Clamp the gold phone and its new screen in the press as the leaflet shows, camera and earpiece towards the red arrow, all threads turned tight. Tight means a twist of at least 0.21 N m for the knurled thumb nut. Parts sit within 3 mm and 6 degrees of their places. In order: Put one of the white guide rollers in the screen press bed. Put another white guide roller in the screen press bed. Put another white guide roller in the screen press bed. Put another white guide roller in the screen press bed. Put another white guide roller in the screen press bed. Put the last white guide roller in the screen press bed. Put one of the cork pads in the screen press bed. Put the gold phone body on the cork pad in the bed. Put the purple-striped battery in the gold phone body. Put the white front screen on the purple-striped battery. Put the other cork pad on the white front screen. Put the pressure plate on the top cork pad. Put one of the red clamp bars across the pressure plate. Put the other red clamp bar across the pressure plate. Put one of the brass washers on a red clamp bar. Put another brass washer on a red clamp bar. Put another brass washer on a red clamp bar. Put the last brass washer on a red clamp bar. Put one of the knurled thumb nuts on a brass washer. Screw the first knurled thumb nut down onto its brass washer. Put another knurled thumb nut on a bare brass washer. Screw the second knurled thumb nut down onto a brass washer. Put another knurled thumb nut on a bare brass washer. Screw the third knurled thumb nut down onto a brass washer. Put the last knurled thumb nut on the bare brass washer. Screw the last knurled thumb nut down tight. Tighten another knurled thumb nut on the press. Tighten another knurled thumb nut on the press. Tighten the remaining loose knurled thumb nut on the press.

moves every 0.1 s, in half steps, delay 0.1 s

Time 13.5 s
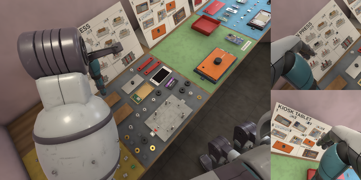C561 R567577415500600500457500590119t521486652i530630654m506630655e688553414 L455596320500600500543500409119t521513652i530370654m506370654e480617212

hold
Ri499500500m500498500
Ri497500500m500476498
Ri494500500m501446482
Ri493500499m502434454
Rm502453449
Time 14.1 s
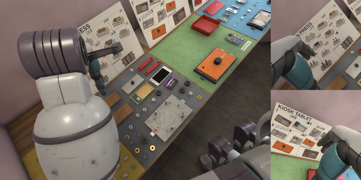C561 R567577415500600500457500590109t521486652i527630653m506601650e688553414 L455596320500600500543500410119t521513652i530370654m506370654e480617212

Rm502480464
hold
Rm500498492
Ri499499500m500500494
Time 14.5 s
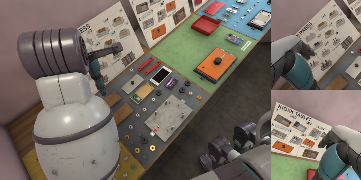C561 R567577415500600500457500590084t521486652i522626654m508554599e688553414 L455596320500600500543500409119t521514652i530370654m506370654e480617212

R493502491500494500500t500503501i499496500 L491496491
R482504473500486500500t500507501i500493500 L476490474
R466516451500480500500t500510501i500494499 L458482455
R450536428500480500500t500511501i500493499 L443476440
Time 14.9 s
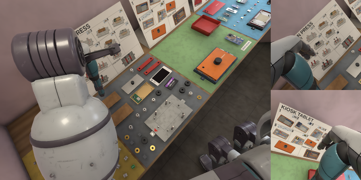C561 R564577412500600500452500588074t522492653i521617656m508554593e685554414 L452594316500600500542500409119t521514652i530370654m506370654e480619212

R443552416500480500500t500510500i500493499e446512502 L436472433
R441558414500478500500t500510500i500491500e448514502 L434472433
R443558414498476500500t500511500i500490500e442522503 L436470433
R443560414498474500500t500511500i500489500e436528501 L436470433
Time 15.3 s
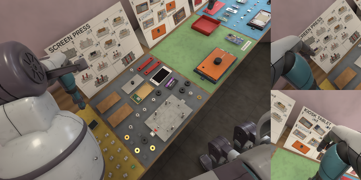C561 R554586397500600501440499580058t522503653i521609655m508554593e677556415 L441589304500600501542501409119t521514652i530370654m506370654e480620212

R443558414498476500500t500510500i500489500e436526499 L436470433
R443560414498476502500t500510500i501489500e433526495 L436472431
R441558414500476502500t500510500i501490500e433522493 L443474440
R443558414500476502500t500509500i501489500e431528491 L456480453
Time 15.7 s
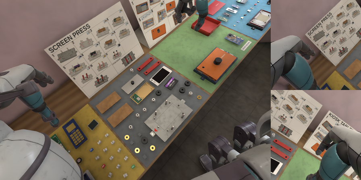C561 R542599379500600500427500568038t522516653i522595655m508554593e663561414 L427583290500600501542501409119t521514652i530370654m506370654e480616212

R443560412498474500500t500510500i500495500e425534488 L472486472
R443562414498474500500t500510500i500495500e427532486 L487496489
R441558416498476502500t500500499i500498500 L498498498
R443560416498476502500t501508498i502487498m500500498
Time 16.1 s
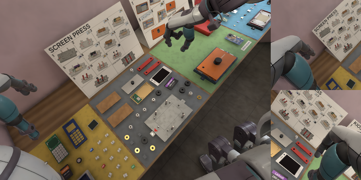C561 R529611361501600500416500554022t521528654i523586655m508554593e647567412 L421580283500600501542501409119t521514652i530370654m506370654e479613211

R443558414500476502500t500501500i500499500m500500501
R443558414500476502500t500503500i500501500m500500501e428530472
R441558414498476502500t499499501i499503501
R441560414498476502500t500510498i501489497m500500498
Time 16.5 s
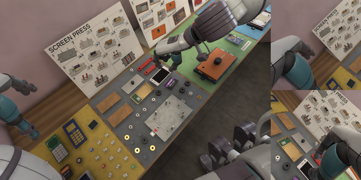C561 R517624343500600500408500538016t522532653i523581654m508554593e631574406 L421580283500600500543500409119t521514652i530370654m506370654e479613211

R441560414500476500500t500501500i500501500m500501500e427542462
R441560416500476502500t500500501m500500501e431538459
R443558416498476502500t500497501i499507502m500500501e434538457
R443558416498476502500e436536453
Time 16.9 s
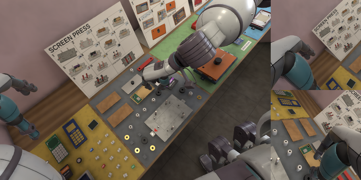C561 R505636325501600500402501522013t522534653i523580654m509555593e616582398 L421580283500600500543500409119t521514652i530370654m506370654e479613211

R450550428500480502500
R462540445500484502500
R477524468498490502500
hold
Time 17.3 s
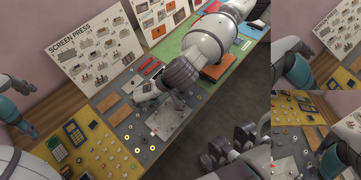C561 R494648308501600501400501506015t522534653i523583655m509554593e602589388 L421580283500600500543500410119t521514652i530370654m506370654e479613211

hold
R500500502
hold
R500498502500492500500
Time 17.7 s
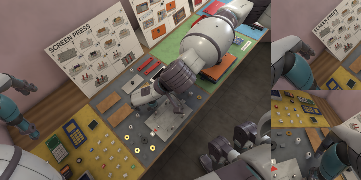C561 R493648308500600500400500505015t522534653i523583655m509554593e603590388 L421580284500600500543500409119t521514652i530370654m506370654e479613211

R502492504500478500500
R515490509500460500500
R529490516500446500500e539504535
R536494521498446500500e545508539
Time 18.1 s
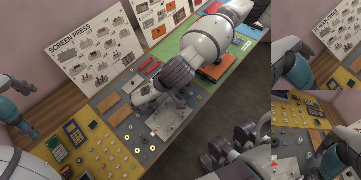C561 R494647308500600500401500489015t522534653i523583655m509554593e605590390 L421580283500600500543500409119t521514652i530370654m506370654e479613211

R534498521498456500500
R525502514498474500500
hold
hold
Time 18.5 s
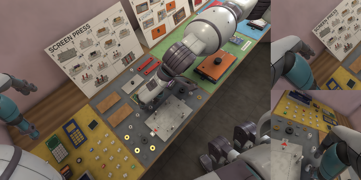C561 R501646312499600500409499460015t522534653i523583655m509554593e613592397 L421580284500600500542500409119t521514652i530370654m506370654e479614211

hold
R500504500500498498500
R500520502502498498500
R498538500
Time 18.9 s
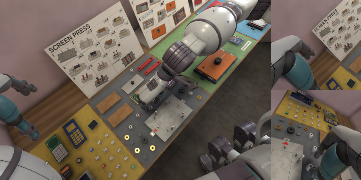C561 R501647312500600500409500458015t522534653i523583655m509554593e613593397 L421580283500600500543500409119t521514652i530370654m506370654e479613211

R498546500502500498500
R498540500e496514496
R500522500
hold
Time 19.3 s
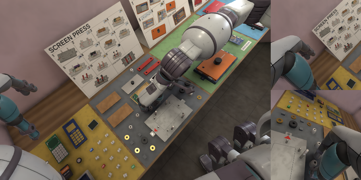C561 R501656312501600501409502458015t522534653i523583655m509554593e612597396 L421580283500600500543500409119t521514652i530370654m506370654e479613211

hold
R500500500t500502500i500497500
Rt500505500i501494500
Rt500508500i501494500
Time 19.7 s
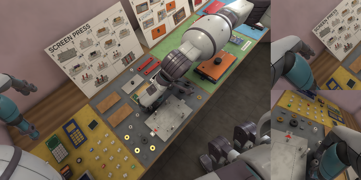C561 R501656312501600501409502458014t522534653i523582655m509554593e612597396 L421580283500600500543500409119t521514652i530370654m506370654e479613211

Rt500504500i501494500
Rt499504500i500494500
Rt500499500i500498500
Rt500504499i500496499m500500499
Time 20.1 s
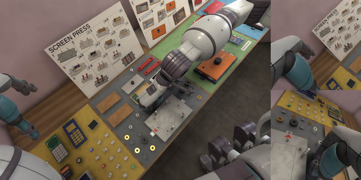C561 R501656312501600501409502458005t522540653i524575656m509554593e612597396 L421580283500600500543500409119t521514652i530370654m506370654e479613211

Rt501508498i501493498m500500496
Rt501510497i501491497
Rm500500496
Rt501510498i502490497m500500496
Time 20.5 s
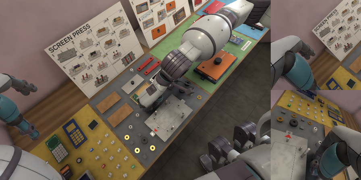C561 R501656312501600501409502458003t522541653i524574655m509555590e612597396 L421580283500600500543500409119t521514652i530370654m506370654e479613211

Rt501510498m500500496
Rm500500496
R500498500
R500482500m500500496
